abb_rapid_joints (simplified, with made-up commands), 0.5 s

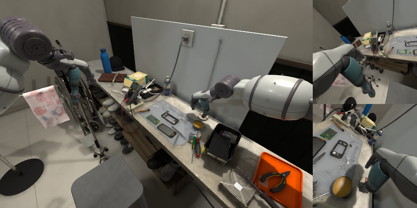R joints 119 44 -97 85 -105 42 -169, 898 -187 52, 3 -6 -100, 82 57 -1, 40, tips 22 17 152, 21 100 154, 8 54 93. L joints 84 57 -25 117 56 -95 36, 726 346 275, 0 0 -100, -100 0 0, 119, tips 22 14 152, 30 -130 154, 6 -130 154. Torso joints 291. Camera 261 7 575, 79 7 -60, 8 -100 0
T_ROB_R: MoveAbsJ [118.8,44.0,-96.9,85.2,-104.7,42.4,-168.8], v10, fine, tool0;
T_ROB_R: g_MoveTo 40.2;
T_ROB_R: Set_thumb [21.6,16.6,151.8];
T_ROB_R: Set_index [21.4,100.0,153.5];
T_ROB_R: Set_middle [8.4,54.3,92.6];
T_ROB_L: MoveAbsJ [83.6,57.1,-25.4,117.1,56.0,-94.6,36.3], v10, fine, tool0;
T_ROB_L: g_MoveTo 119.0;
T_ROB_L: Set_thumb [21.5,13.5,151.9];
T_ROB_L: Set_index [29.9,-129.6,153.6];
T_ROB_L: Set_middle [5.8,-130.1,154.5];
Set_torso [291.5];

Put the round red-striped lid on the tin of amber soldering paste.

T_ROB_R: MoveAbsJ [118.0,45.3,-97.2,84.4,-107.7,41.7,-166.9], v80, fine, tool0;
T_ROB_R: g_MoveTo 36.6;
T_ROB_R: Set_thumb [21.5,21.4,152.6];
T_ROB_R: Set_index [22.0,93.8,152.6];
T_ROB_R: Set_middle [8.5,54.3,90.1];
